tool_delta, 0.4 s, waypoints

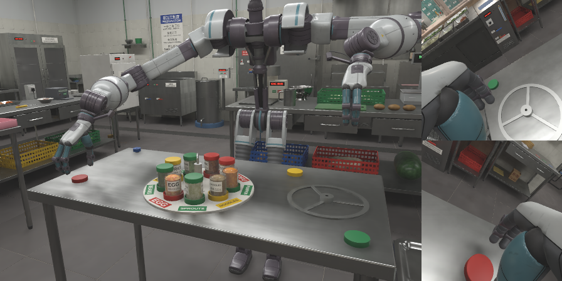R -511 386 1154, -1 100 0, -56 0 -83, 82, tips 21 7 153, 30 108 154, 6 109 154. L 429 198 1000, 0 100 -1, 37 1 93, 75, tips 21 -10 153, 30 -106 155, 6 -106 155. Base. Camera 445, -1 25 97, 100 3 0

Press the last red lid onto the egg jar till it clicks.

R504499528500500500483t500509500i500489500m500492500 L500500500500500500501t499500500i500499500m500500500 B500500500
